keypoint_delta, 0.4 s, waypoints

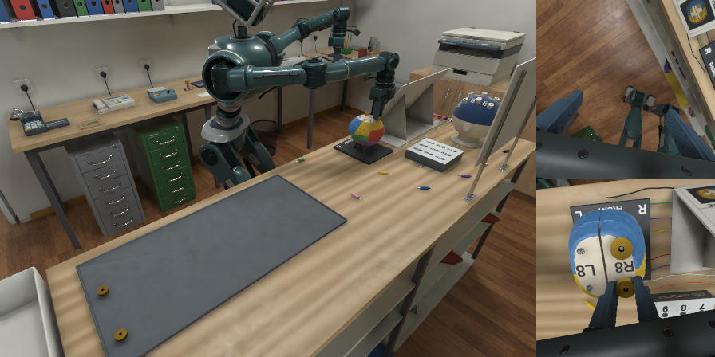R 433 477 1161, 0 100 -1, 69 0 72, 22. L 319 358 1524, 0 100 0, -12 0 -99, 110. Base. Camera 642, -1 56 83, 100 2 0

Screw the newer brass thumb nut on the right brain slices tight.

R501500500495500536502500465 L500500500 B500500500
